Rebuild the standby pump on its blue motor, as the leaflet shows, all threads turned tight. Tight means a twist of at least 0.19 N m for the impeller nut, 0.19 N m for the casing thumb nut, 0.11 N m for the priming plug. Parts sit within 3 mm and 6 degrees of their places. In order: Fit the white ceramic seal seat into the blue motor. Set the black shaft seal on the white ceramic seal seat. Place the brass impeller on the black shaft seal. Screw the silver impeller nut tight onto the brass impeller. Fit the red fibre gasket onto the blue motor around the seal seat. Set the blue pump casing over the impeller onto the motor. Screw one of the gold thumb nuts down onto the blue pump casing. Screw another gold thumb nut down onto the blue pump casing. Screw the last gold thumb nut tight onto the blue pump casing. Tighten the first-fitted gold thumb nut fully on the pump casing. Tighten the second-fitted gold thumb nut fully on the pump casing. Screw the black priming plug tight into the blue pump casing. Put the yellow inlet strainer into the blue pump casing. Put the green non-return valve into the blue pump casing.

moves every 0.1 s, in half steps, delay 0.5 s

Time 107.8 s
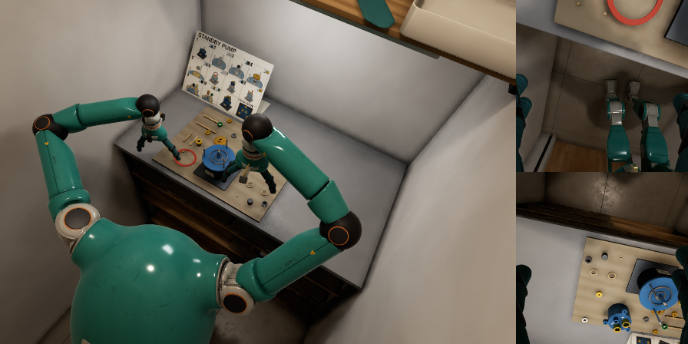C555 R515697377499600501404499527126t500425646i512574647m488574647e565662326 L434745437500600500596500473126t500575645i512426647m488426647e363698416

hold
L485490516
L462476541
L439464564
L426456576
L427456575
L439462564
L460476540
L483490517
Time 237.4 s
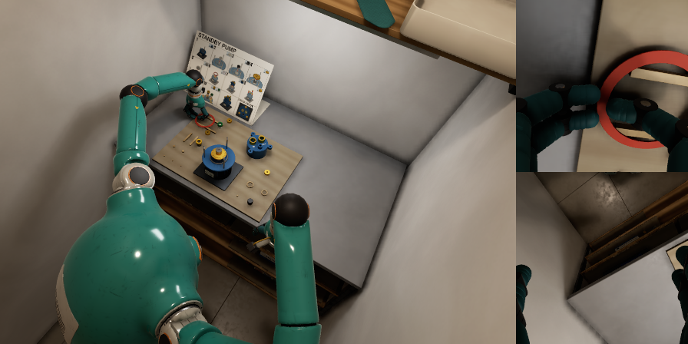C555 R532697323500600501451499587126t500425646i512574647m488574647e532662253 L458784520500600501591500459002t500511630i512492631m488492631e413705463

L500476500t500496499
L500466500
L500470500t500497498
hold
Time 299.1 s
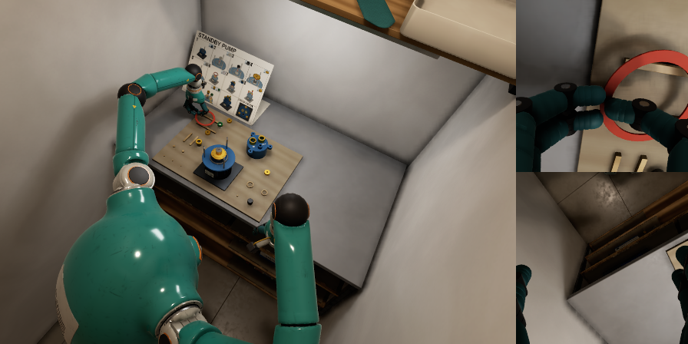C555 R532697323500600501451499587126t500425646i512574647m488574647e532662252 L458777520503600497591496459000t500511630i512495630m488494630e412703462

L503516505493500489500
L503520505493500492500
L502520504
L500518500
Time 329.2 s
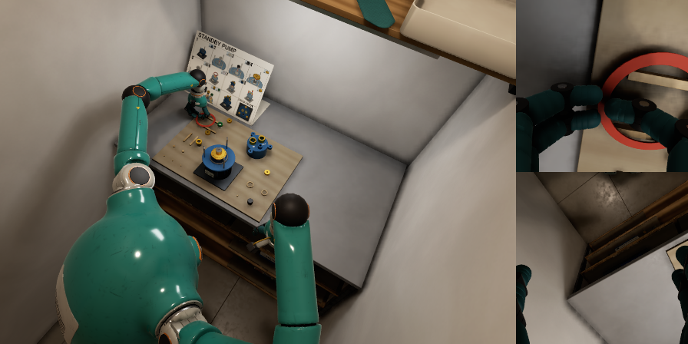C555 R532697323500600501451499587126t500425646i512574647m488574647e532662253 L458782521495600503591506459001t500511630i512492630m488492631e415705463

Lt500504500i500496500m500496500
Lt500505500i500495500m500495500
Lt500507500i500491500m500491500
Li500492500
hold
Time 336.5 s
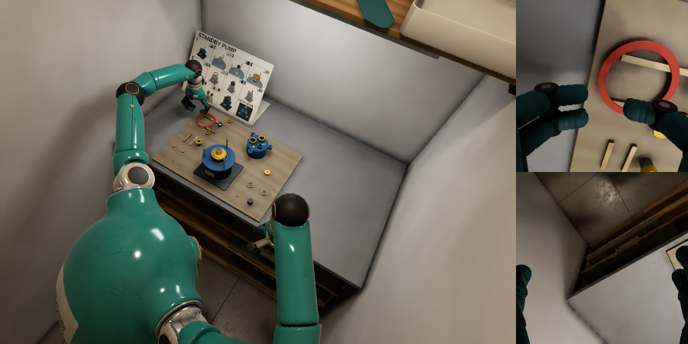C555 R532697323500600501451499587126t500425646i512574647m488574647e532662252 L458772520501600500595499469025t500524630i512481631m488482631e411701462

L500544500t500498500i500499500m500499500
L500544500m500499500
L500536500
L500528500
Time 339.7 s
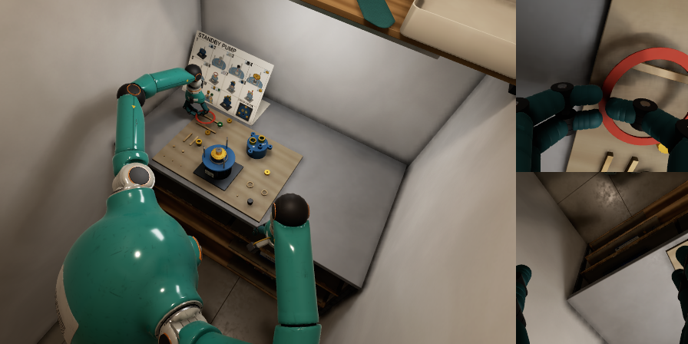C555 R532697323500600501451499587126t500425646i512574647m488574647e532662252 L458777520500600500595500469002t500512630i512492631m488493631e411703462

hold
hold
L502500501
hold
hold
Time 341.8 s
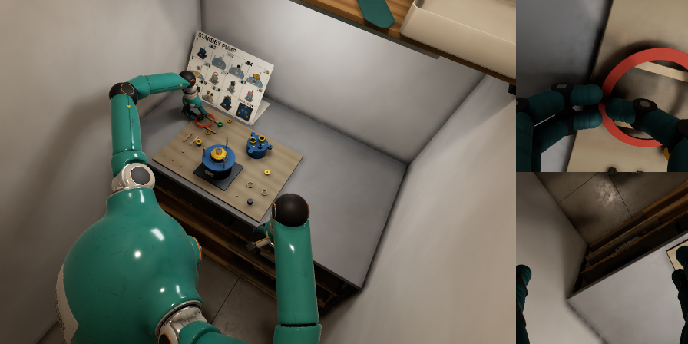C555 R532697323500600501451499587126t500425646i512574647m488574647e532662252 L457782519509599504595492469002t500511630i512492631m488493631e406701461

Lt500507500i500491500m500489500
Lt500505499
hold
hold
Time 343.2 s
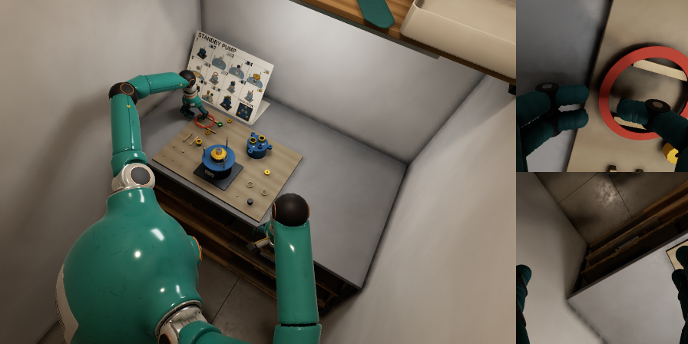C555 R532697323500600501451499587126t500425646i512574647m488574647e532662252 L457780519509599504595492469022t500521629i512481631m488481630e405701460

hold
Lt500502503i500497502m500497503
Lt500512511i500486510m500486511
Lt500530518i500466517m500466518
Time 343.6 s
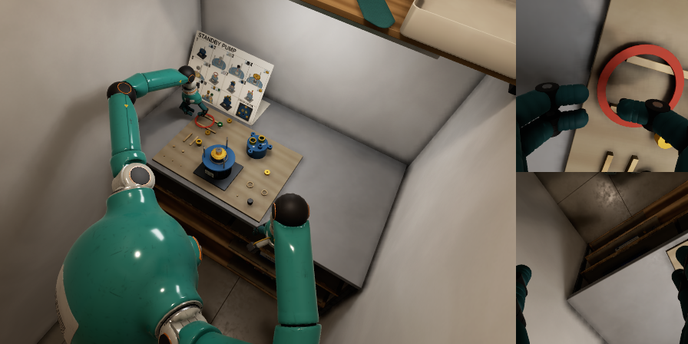C555 R532697323500600501451499587126t500425646i512574647m488574647e532662252 L457776519509599504595492470022t500521629i512481631m488481630e405700460

Lt500544514i500458514m500458514
Lt500540506i500463506m500463506
Lt500526499
Lt500512498i500487498m500487498
Lt500505498i500493498m500493498
hold
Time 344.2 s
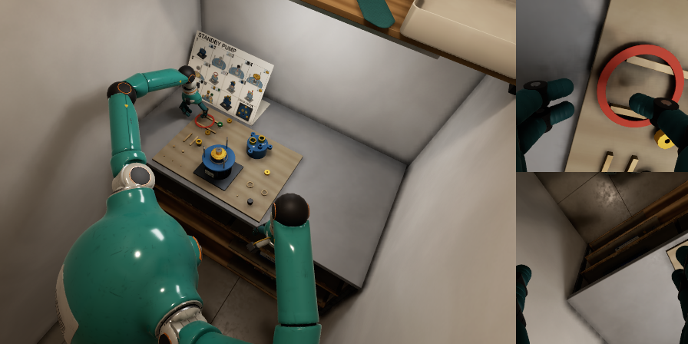C555 R532697323500600501451499587126t500425646i512574647m488574647e532662252 L457776519509599504595492469079t500548647i512452648m488452648e405700460

L506496499497480500500t500492499i500508499m500507499
L515488497493446502500t500488500i500512500m500512500
L525484494490420502500t500488500i500512500m500511500
L526482493489410504500t500498500i500500501m500500501
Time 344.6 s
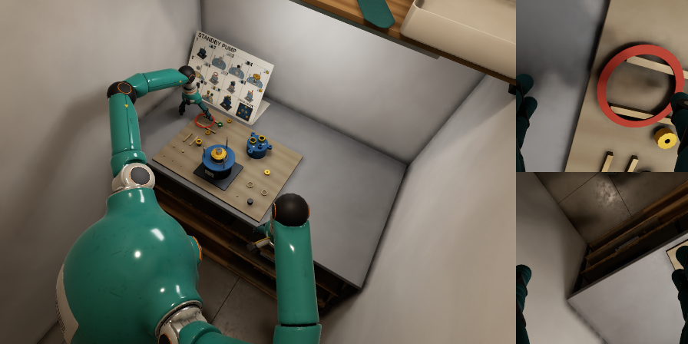C555 R532697323500600501451499587126t500425646i512574647m488574647e532662252 L457776519509599504595492469126t500574646i512428647m488428647e405700460

L525482494491408505500t500497501i500501501m500501501e528500507
L525482494492408507500t500500499i500502500m500503500
L527482496494410508500t500498499i500502499m500502499
L526484493495410506500t500498499i500502499m500502499
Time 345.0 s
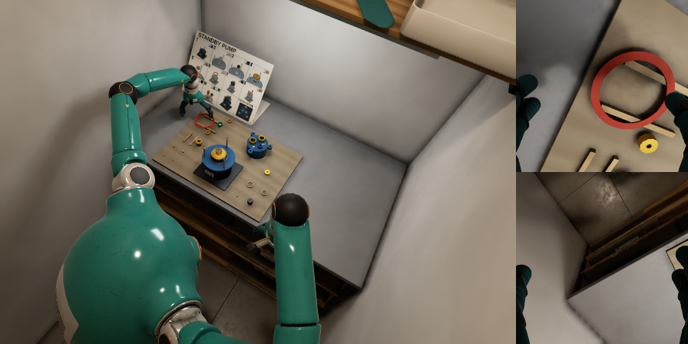C555 R532697323500600501451499587126t500425646i512574647m488574647e532662252 L459775518508600503600493495111t500565646i512437647m488436647e406700460

L521488493496428505500i500499500m500499500
L510494498497464503500t500494501i500503500m500503500
Lt500500501i500501500m500501500
Lt500497501i500504500m500504500
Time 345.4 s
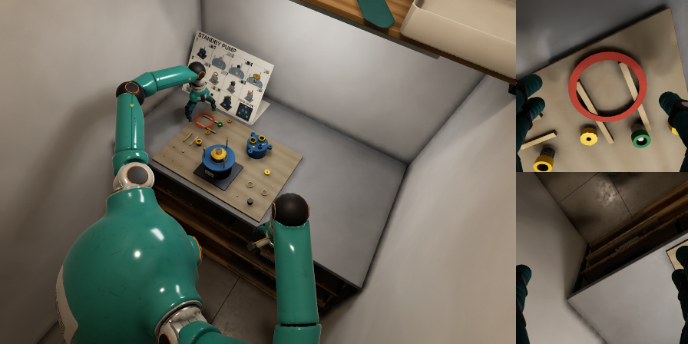C555 R532697323500600501451499587126t500425646i512574647m488574647e531662252 L465770517502600500575498566105t500562646i512440647m488440647e413701462

Lt500502500i500499500m500500499
Lt500502500i500498500m500499500
Lt500507500i500494500m500494500
Lt500508500i500490500m500493501
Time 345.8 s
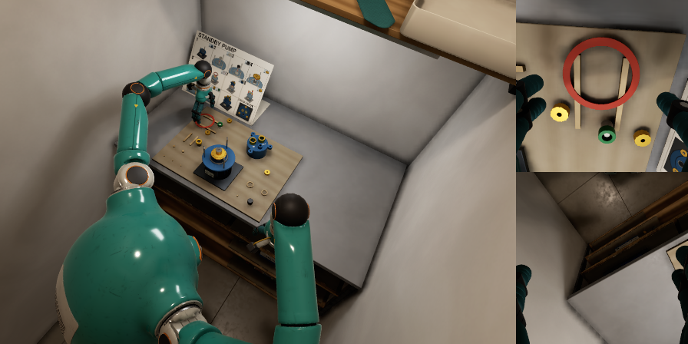C555 R532697323500600501451499587126t500425646i512574647m488574647e531662252 L468769516499600499550501587100t500558646i512441647m488441647e416702463

Lt500512500i500489500m500487500
Lt500508500i500494500m500491500
Lt500504500i500496500m500493499
Lt500502500i500496500
Lt500503499i500497500
Lm500499500
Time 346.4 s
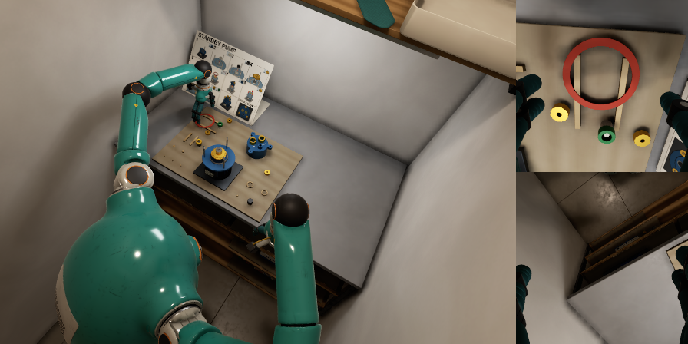C555 R532697323500600501451499587126t500425646i512574647m488574647e531662252 L468769516499600499550501586114t500566646i512434647m488435647e416702463

L497500500500510500500t500492499i500509500m500509500
L492502504501530498500t500488500i500512500m500513500
L491502505501542498500t500489500i500511500m500512500
L491502505500546500500t500491500i500510500m500511500
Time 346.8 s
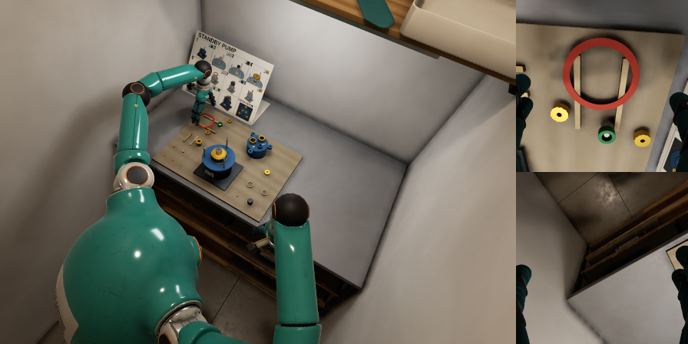C555 R532697323500600501451499587126t500425646i512574647m488574647e531662252 L468769516499600499550501586126t500573646i512426647m488427646e416702463

L491504505500546500500t500493500i500510500m500512500
L491504505500548500500t500494500i500510500m500512500
L489502507501546498500t500494500i500510500m500511500
L491502505501546498500t500494500i500510499m500512495
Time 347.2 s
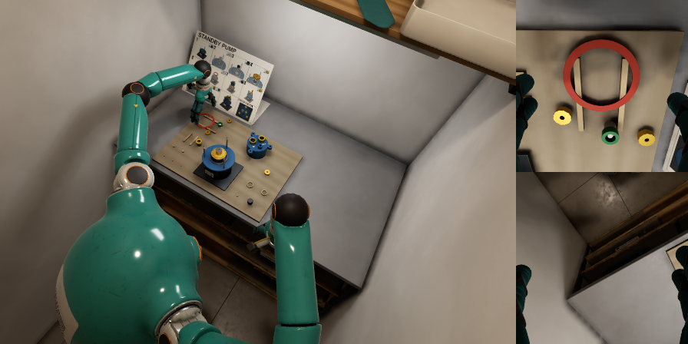C555 R532697323500600501451499587126t500425646i512574647m488574647e531662252 L467769516500600500562501579111t500565646i512436647m488437647e415702463

L491504505500546500500t500493499i500510495m500512490
L491504505500546500500t500492500i500511491m500513485
L491502505500546500500t500491497i500513485m500511488
L489502507501546498500t500491494i500512488m500510493
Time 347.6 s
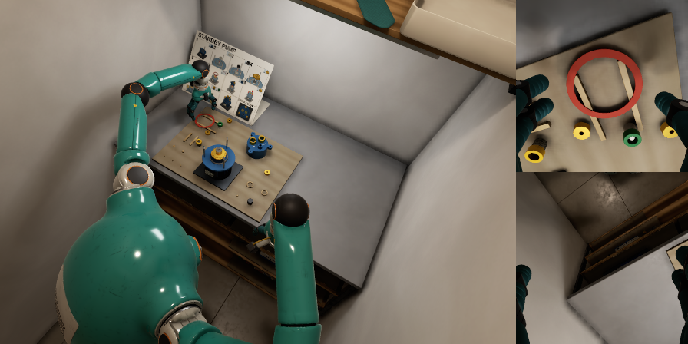C555 R532697323500600501451499587126t500425646i512574647m488574647e531662252 L465770517500600499585501552091t500556646i512447647m488450647e414702463

L489504507501546498500t500491491i500510493m500510498
L489504507500546500500t500489487i500510497m500511499
L491502505500548500500t500489489i500511499m500505500e500494497
L491502505501548498500t500491493i500506499m500505500
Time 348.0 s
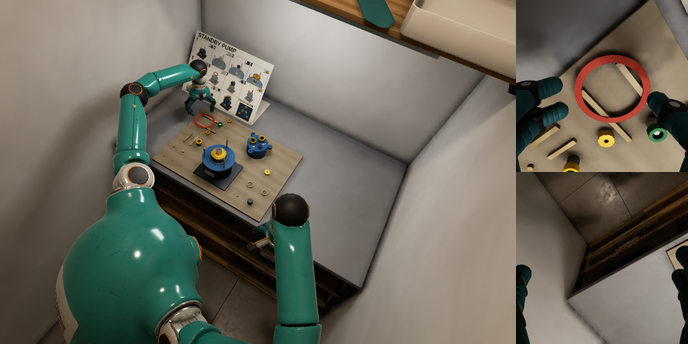C555 R532697323500600501451499587126t500425646i512574647m488574647e531662252 L463770519500600499598500521067t500548646i512461641m488467635e414702463

L489502504501546498500t500494497i500505500
L488504506502546501500t500495500i500503500
L491502505502536501500t500495500
Lt500497500i500500499
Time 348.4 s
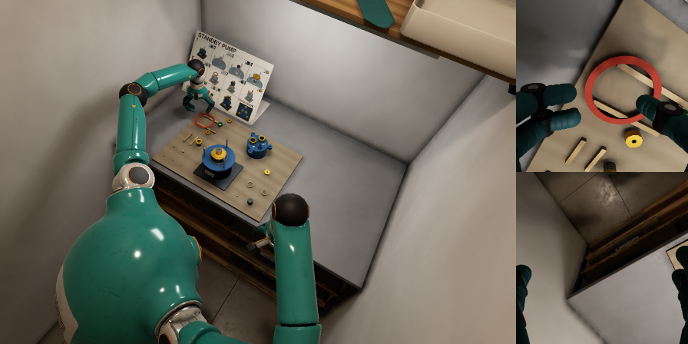C555 R532697323500600501451499587126t500425646i512574647m488574647e531662252 L461771520500600499600500491044t500537636i512473631m488477631e413703463

L500500500500504500500t500496499i500501499m500502499
Lt500496500i500501500m500501500
Lt500498500
L500512500t500497501i500500501
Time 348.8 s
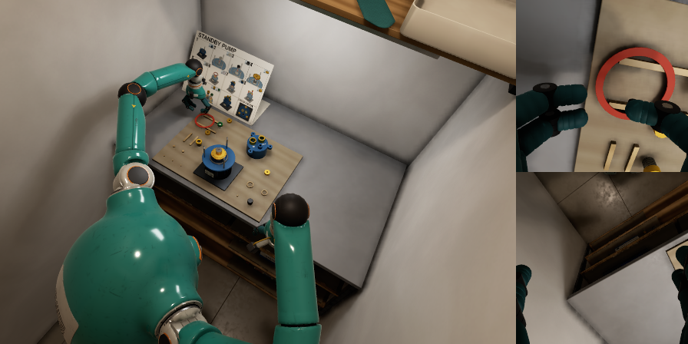C555 R532697323500600501451499587126t500425646i512574647m488574647e531662252 L458771521500600500589500454028t500526629i512481631m488481631e413702462

L501532498t500498500i500501500m500501500
L501544498t500498500i500499500m500499500
L498544499
L500536500m500499500
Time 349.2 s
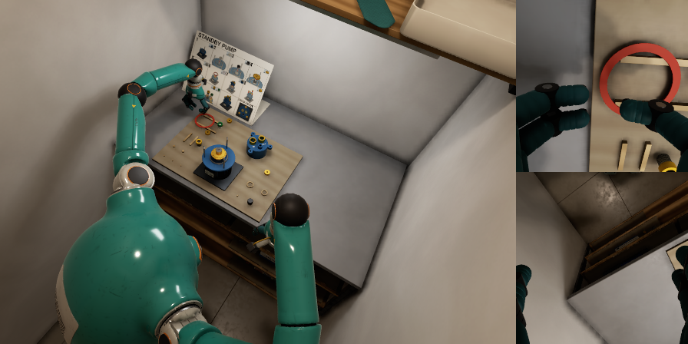C555 R532697323500600501451499587126t500425646i512574647m488574647e531662252 L458772521500600500587500450022t500522629i512482630m488483630e413702462

L501530498
L500520500
hold
hold
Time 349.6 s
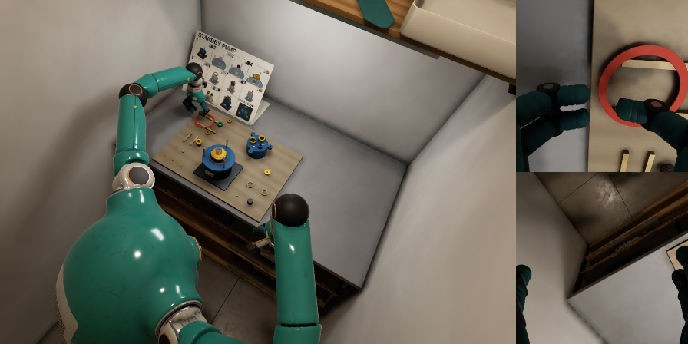C555 R532697323500600501451499587126t500425646i512574647m488574647e531662252 L458778521500600500587500450020t500520629i512482630m488482631e413704463

Lt500496500i500504500m500504500
Lt500495500i500505500m500505500
Lm500505500
Lt500497500i500505500m500505500
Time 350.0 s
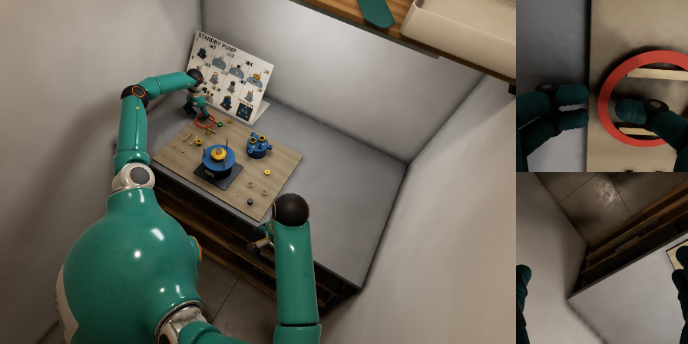C555 R532697323500600501451499587126t500425646i512574647m488574647e531662252 L458784521500600500587500450020t500519629i512481630m488482631e414706463

Lt500497500i500505500m500505500
Lt500497500i500505500m500505500
Lt500497500i500505500m500505500
Lt500496500i500505500m500505500
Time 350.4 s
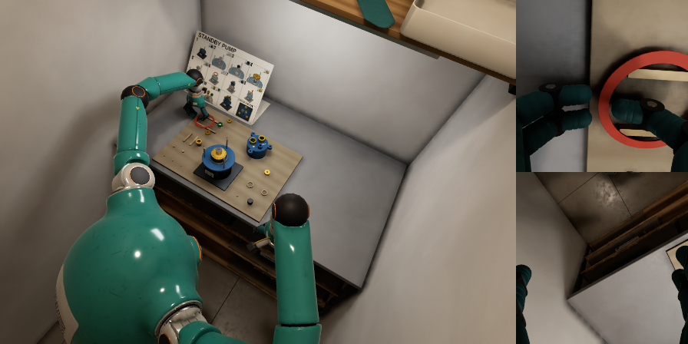C555 R532697323500600501451499587126t500425646i512574647m488574647e531662252 L458784521500600500587500450012t500515629i512485630m488486631e414706463

Lt500501500i500505500m500505500
Lt500499499i500501499m500501499
Lt500497497i500502497m500502497
Li500501498m500501498
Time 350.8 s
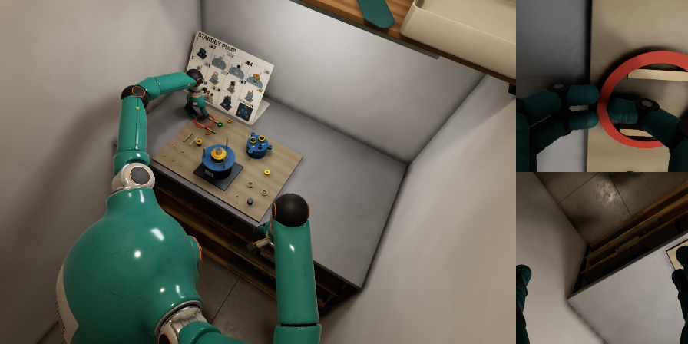C555 R532697323500600501451499587126t500425646i512574647m488574647e531662252 L458784521500600500587500450004t500512630i512491631m488491631e414706463

Lt500496498i500503498m500503498
L500492500i500503499m500503499
L500482500t500497499
L500472500
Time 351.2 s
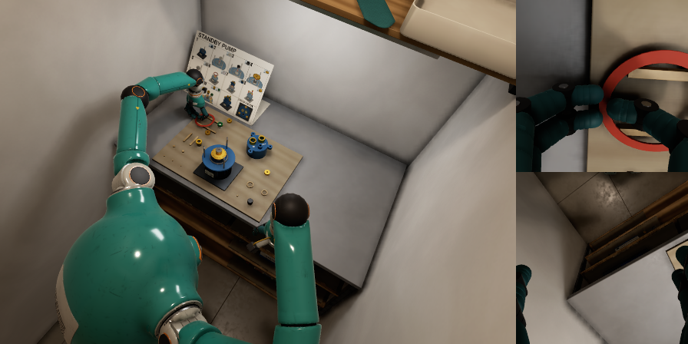C555 R532697323500600501451499587126t500425646i512574647m488574647e531662252 L458784521500600500587500450002t500512629i512492631m488493631e414706463

L500466500
L500476500
hold
hold
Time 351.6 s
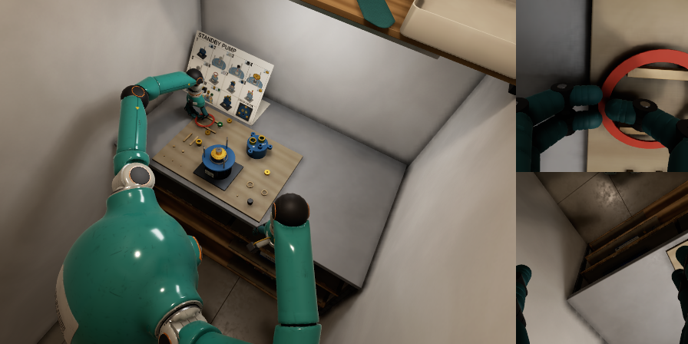C555 R532697323500600501451499587126t500425646i512574647m488574647e531662252 L458782521500600500587500450001t500511629i512492631m488493631e414705463

hold
L504498501502500504500
L506496505505500507500
L505496504
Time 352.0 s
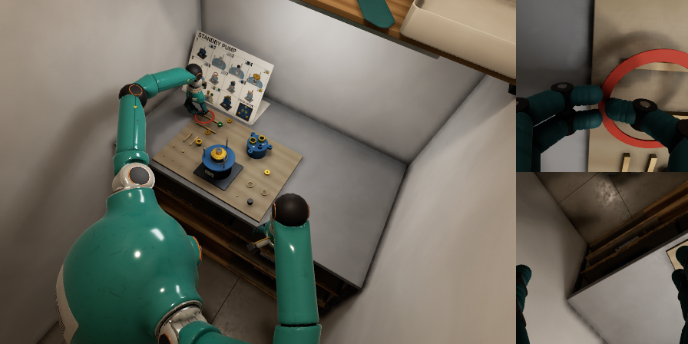C555 R532697323500600501451499587126t500425646i512574647m488574647e531662252 L458777521500600500587500450001t500511629i512492631m488493631e413704463

hold
hold
hold
L502510501500500503500
L505518504
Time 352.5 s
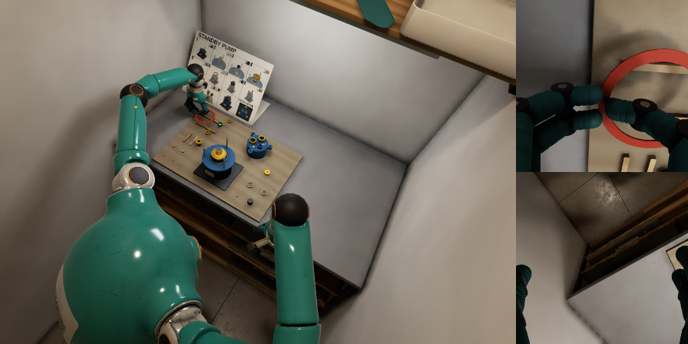C555 R532697323500600501451499587126t500425646i512574647m488574647e531662252 L459777522497600502587504450001t500511629i512492631m488493631e414704463

L503522503
L499520502
L500516500
L502514501
hold
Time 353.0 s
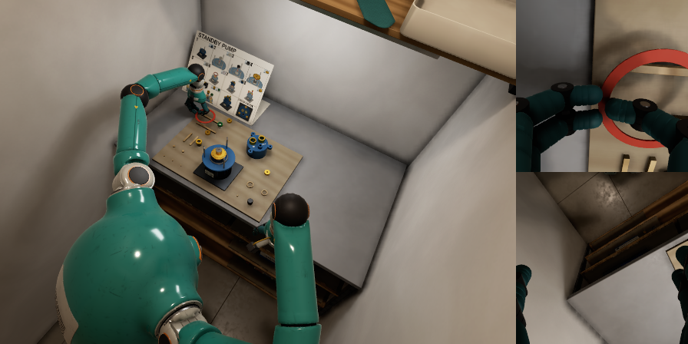C555 R532697323500600501451499587126t500425646i512574647m488574647e531662252 L459778522496600502586505450001t500511629i512492631m488493631e415705463

L498504499
L498500499
hold
Lt500498499
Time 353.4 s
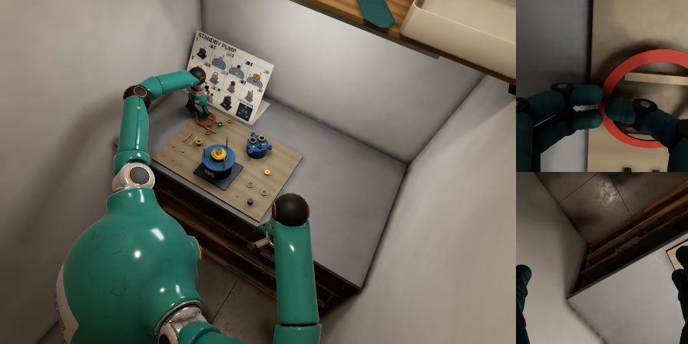C555 R532697323500600501451499587126t500425646i512574647m488574647e531662252 L459782522496600502586505450001t500511629i512492631m488493631e416706464

Lt500499500i500501500m500501500
Lt500501500i500499500m500499500
Lt500502500i500497500m500497500
Lt500504500i500496500m500496500
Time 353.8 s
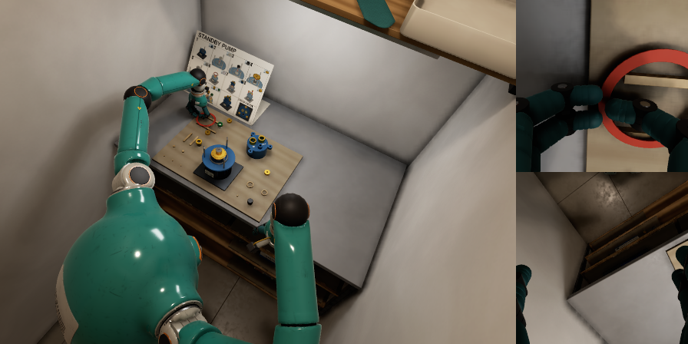C555 R532697323500600501451499587126t500425646i512574647m488574647e531662252 L459783522496600502586505450001t500511629i512492631m488493631e416706464

Lt500505500i500495500m500495500
Lt500508500i500491500m500490500
Lt500505500
hold
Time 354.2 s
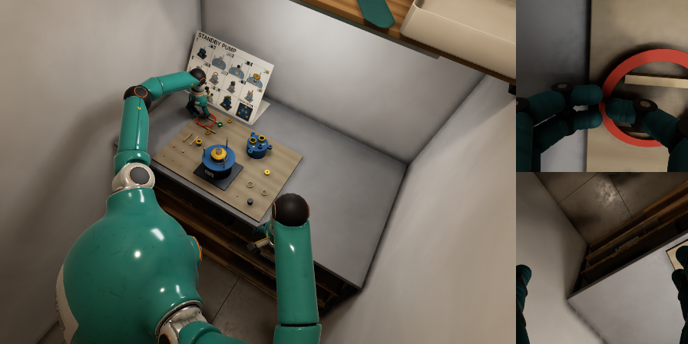C555 R532697323500600501451499587126t500425646i512574647m488574647e531662252 L459782522496600502586505450002t500512629i512492631m488493631e416706464

Lt500501500
hold
hold
L500498500
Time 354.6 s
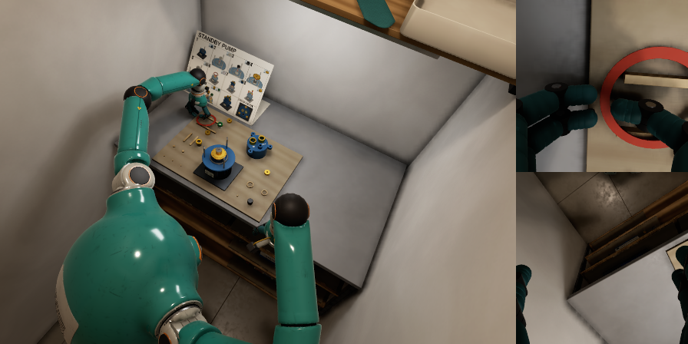C555 R532697323500600501451499587126t500425646i512574647m488574647e531662252 L459782522496600502586505450016t500518629i512485631m488486631e416706464

L500490500
L500480500
L500474500
L500472500
L500482500
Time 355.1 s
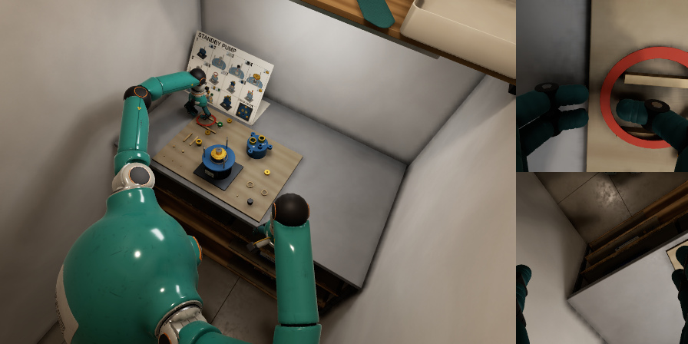C555 R532697323500600501451499587126t500425646i512574647m488574647e531662252 L459782522496600502586505450022t500520629i512481631m488481631e416706464

hold
L500500500
hold
Lm500499500
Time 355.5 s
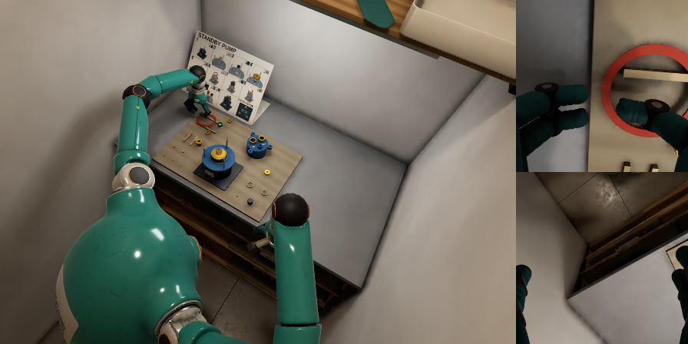C555 R532697323500600501451499587126t500425646i512574647m488574647e531662252 L459777522496600502587505450022t500520629i512481631m488481631e415705463

Lt500506507i500493506m500493506
Lt500523516i500477515m500477515
Lt500540517i500457516m500458516
Lt500542510i500453509m500453509
Lt500530502
Lt500519497i500484498
Lt500509498m500495499
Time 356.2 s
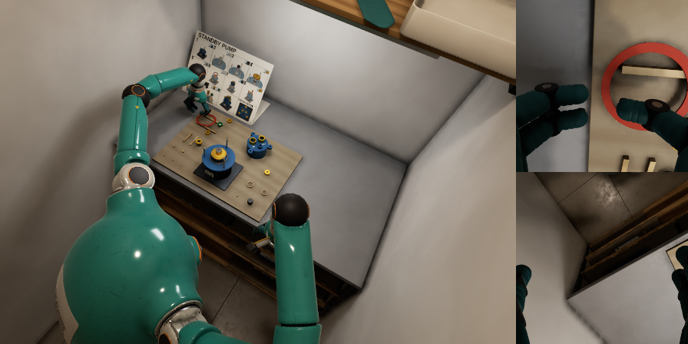C555 R532697323500600501451499587126t500425646i512574647m488574647e531662252 L459777522496600502587505450029t500524633i512478634m488478634e415704463

hold
L503498500500506500500t500496500i500504500m500503500
L509492495498542499500t500488500i500512500m500512500
L518486491496582499500
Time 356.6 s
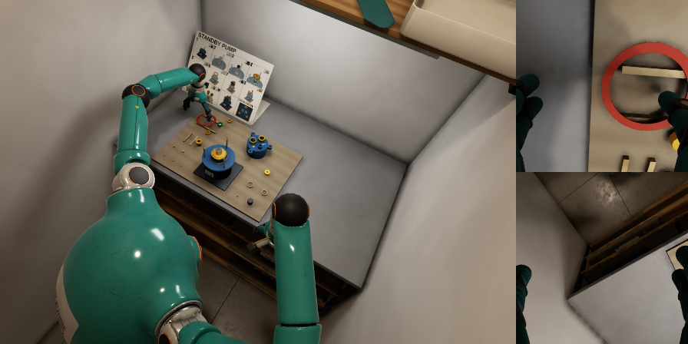C555 R532697323500600501451499587126t500425646i512574647m488574647e531662252 L459777522496600502587505450122t500568647i512429647m488429648e415704463

L520482488496602499500t500491499i500505499m500509499e503490497
L523482488497606497500t500500501i500500501m500499500
L523480488498606499500t500503500i500502500m500501500
L523482488498606499500t500500499m500502500
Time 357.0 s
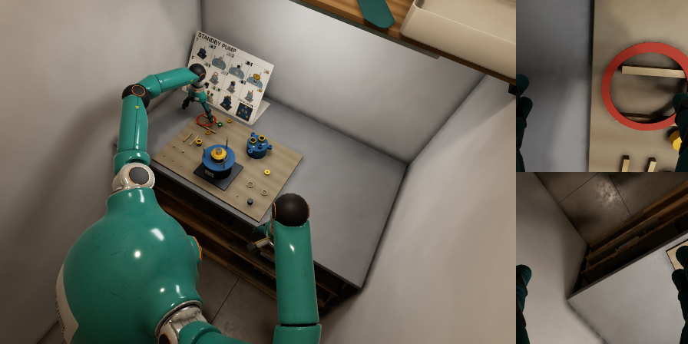C555 R532697323500600501451499587126t500425646i512574647m488574647e531662252 L459776522496600502586505449126t500574646i512428647m488427647e415704463

L522482489500604497500t500497499
L522484489500596497500t500498500i500500499m500501500
L513490493498562499500t500494501i500503500m500503500
Lt500499500i500501500m500500499
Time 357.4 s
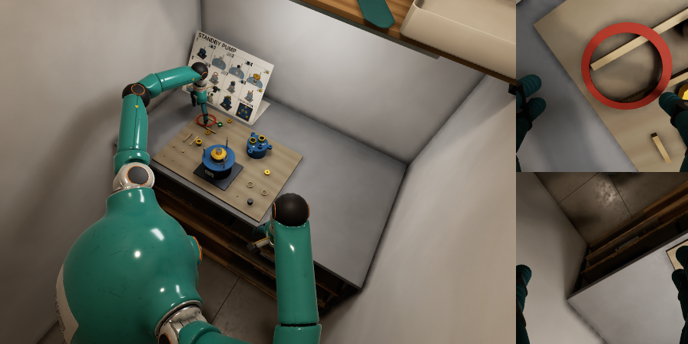C555 R532697323500600501451499587126t500425646i512574647m488574647e531662252 L464772519498600502525502403109t500563646i512437647m488438647e416703463

L500500500500504500500t500496500i500504500m500503500
Lt500501499i500499500m500499500
hold
Lt500502500m500498500
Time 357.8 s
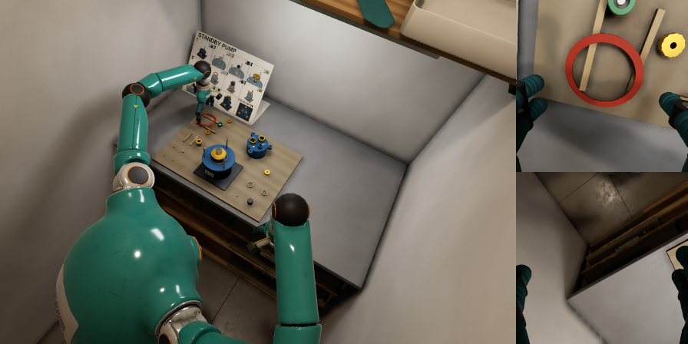C555 R532697323500600501451499587126t500425646i512574647m488574647e531662252 L469769517501600501455501411104t500562646i512440647m488441647e416703463

Lt500504500i500497500m500497500
Lt500506501i500492500m500492500
Lt500509501i500489500m500489500
Lt500509501i500489500m500489500
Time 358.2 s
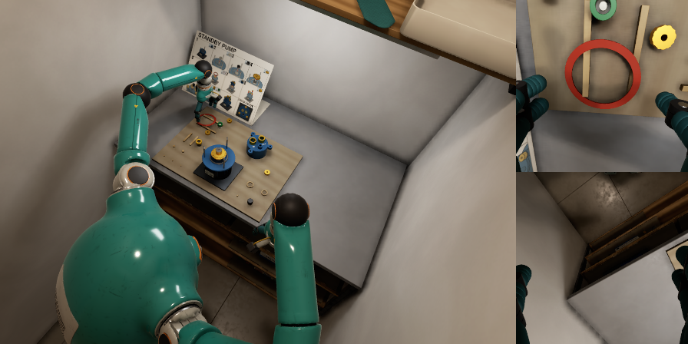C555 R532697323500600501451499587126t500425646i512574647m488574647e531662252 L469769517500600501451501413102t500560645i512441647m488441647e416703463

Lt500509499i500493500
Lt500507499i500496500m500496500
Lt500503499
hold
L500500500500496500500t500495500i500504500m500504500
L496502502500476500500t500488500i500512500m500512500
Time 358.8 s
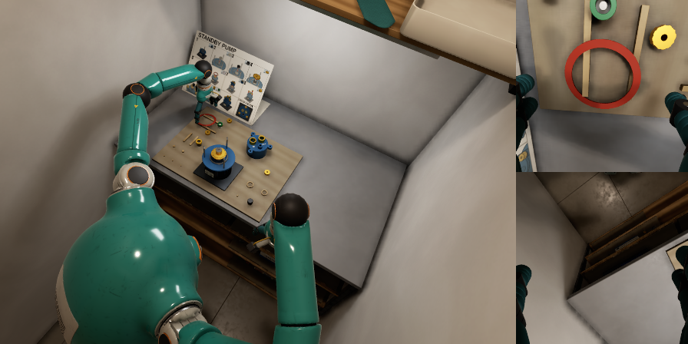C555 R532697323500600501451499587126t500425646i512574647m488574647e531662252 L469769517500600501451501413125t500571646i512429647m488428647e416703463

L490502502498456499500t500488500
L489504501498446499500t500490499i500511499m500510499
L489504501500444500500t500493500i500511500m500510500
L490504502499444502500t500494500i500511500m500511500
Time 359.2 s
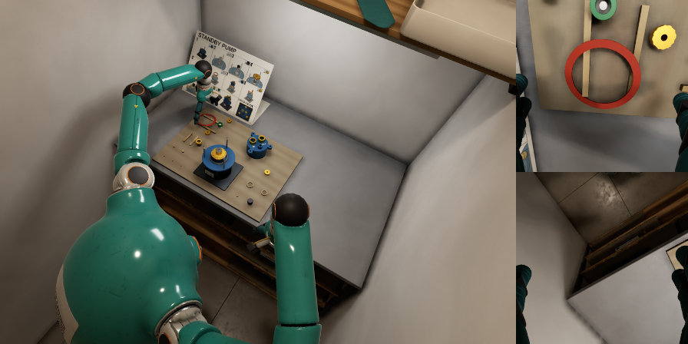C555 R532697323500600501451499587126t500425646i512574647m488574647e531662252 L469769517500600501451501413126t500575645i512426647m488426647e416703463

L489504504499444502500t500495500i500512500m500512500
L490504502498444499500t500494500i500512499m500511500
L487504503500444500500t500493500i500512494m500511495
L489504501500444500500t500492500i500512488m500512490
